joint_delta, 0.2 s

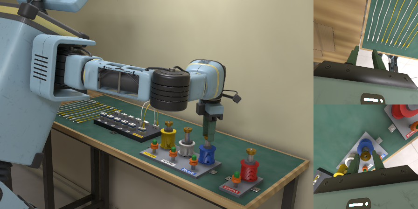R joints 109 82 -85 103 -92 86 -126, 438 -499 110, 0 0 -100, -56 -83 0, 37. L joints 131 82 -100 132 94 -92 50, 360 365 161, -1 0 -100, 0 -100 0, 39. Torso joints 396. Base. Camera -591 -1207 605, 70 65 -30, 69 -73 3

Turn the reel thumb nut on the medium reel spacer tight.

R489500513499499502265500 B500500500
